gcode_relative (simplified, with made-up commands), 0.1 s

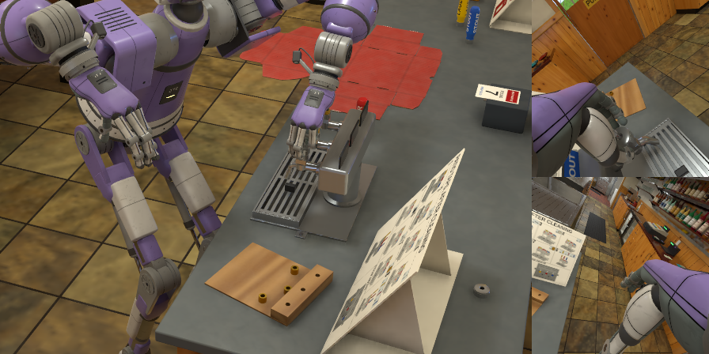R 522 -453 424, 12 7 -99, 98 12 12, 96, tips 15 -12 123, 21 106 124, 4 106 125, -13 107 122. L 442 50 180, -1 0 -100, -40 92 1, 34, tips 15 -22 125, 24 -71 125, 7 -71 125, -10 -41 65. Base. Camera 1568 -1139 1212, -60 57 -56, 67 74 4

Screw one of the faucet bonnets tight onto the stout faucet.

T2 G91 G1 X-0.7 Y1.1 Z-0.9 A0.1 B0.3 C4.7 S33.1
